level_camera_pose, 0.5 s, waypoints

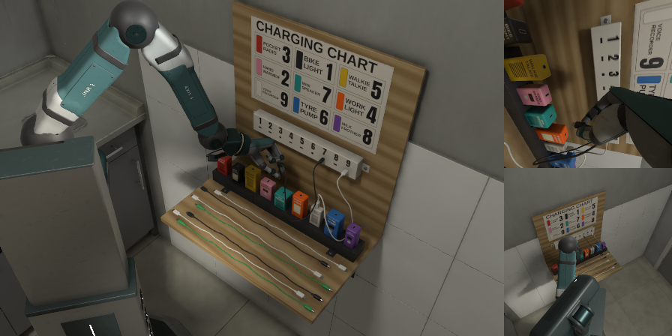R 73 956 1036, 57 75 -33, 58 -9 81, 1, tips 16 36 124, 16 58 125, 7 45 63. Base. Camera 1989, 0 67 74, 100 0 0
R518739509557575467558491581001t500500500i500500500m500500500 B500500500

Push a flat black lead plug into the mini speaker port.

R518739509557575467558491581000t503512496i501490497 B500500499
